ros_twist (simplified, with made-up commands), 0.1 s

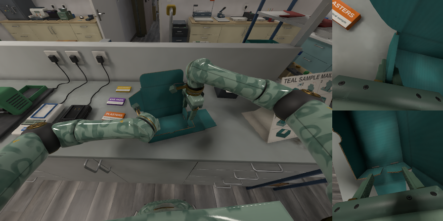R 494 -143 79, -1 3 -100, 98 18 -1, 73. L 459 65 21, 55 10 -83, 18 -98 0, 9. Base. Head -5 49. Camera 151 -6 484, 66 -6 -75, -8 -100 0

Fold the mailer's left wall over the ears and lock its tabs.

right_twist: {linear: {x: 0.000, y: 0.000, z: 0.000}, angular: {x: 0.00, y: 0.00, z: 0.00}}
right_gripper: {position: 0.074}
left_twist: {linear: {x: -0.003, y: 0.000, z: -0.009}, angular: {x: 0.00, y: 0.00, z: 0.00}}
left_gripper: {position: 0.008}
cmd_vel: {linear: {x: 0.000, y: 0.000}, angular: {z: 0.00}}
head: {pan: 0.00, tilt: 0.00}
